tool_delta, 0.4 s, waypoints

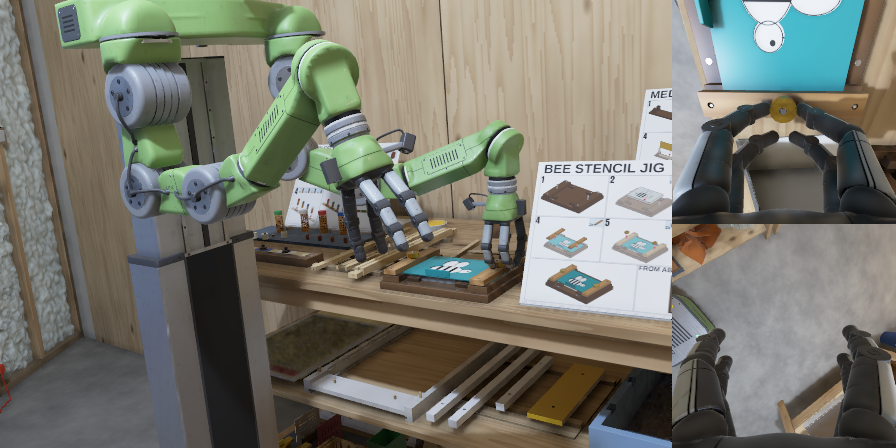R 53 215 874, 26 94 -22, 34 -30 -89, 126, tips 18 -74 147, 18 74 147, -18 74 147, -18 -74 147. L 325 399 1369, 0 100 0, 64 0 77, 25, tips 18 19 147, 18 -22 147, -18 -13 145, -18 14 145. Base. Camera 461, -2 20 98, 100 10 0

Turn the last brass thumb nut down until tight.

R500500500t500500500i500500500m500500500r500500500 L508485500500500608484t500489496i500517494m500508496r500492496 B500500500
